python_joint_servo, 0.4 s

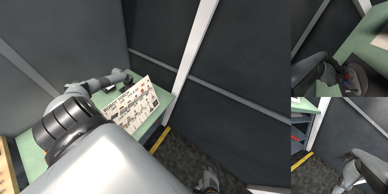R joints -47 17 -28 123 -22 -39 30, 293 -197 834, 1 1 -100, 100 0 1, 96, tips 17 -13 122, 29 106 123, 6 107 125, -18 107 121. L joints 10 64 -26 67 69 -29 -16, 540 619 877, 2 21 -98, -99 11 0, 0, tips 17 -37 124, 24 -51 124, 6 -55 125, -13 -41 60. Torso joints 796. Base. Head 40 52. Camera 108 49 1544, 48 40 -78, 64 -77 0
right.servo_j([-0.816, 0.288, -0.482, 2.140, -0.382, -0.686, 0.518])
right.gripper.move(0.096)
right.move_thumb(0.017, -0.013, 0.122)
right.move_index(0.029, 0.106, 0.123)
right.move_middle(0.006, 0.107, 0.125)
right.move_ring(-0.018, 0.107, 0.121)
left.servo_j([0.182, 1.119, -0.460, 1.172, 1.200, -0.503, -0.282])
left.gripper.move(0.000)
left.move_thumb(0.017, -0.037, 0.124)
left.move_index(0.024, -0.051, 0.124)
left.move_middle(0.006, -0.055, 0.125)
left.move_ring(-0.013, -0.041, 0.060)
torso.move(0.796)
base.move(0.000, 0.000, 0.000)
head.move(0.698, 0.900)

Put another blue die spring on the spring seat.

right.move_index(0.029, 0.106, 0.124)
left.servo_j([0.158, 1.097, -0.460, 1.207, 0.951, -0.512, -0.026])
left.move_thumb(0.016, -0.042, 0.123)
left.move_index(0.024, -0.050, 0.124)
left.move_middle(0.006, -0.052, 0.124)
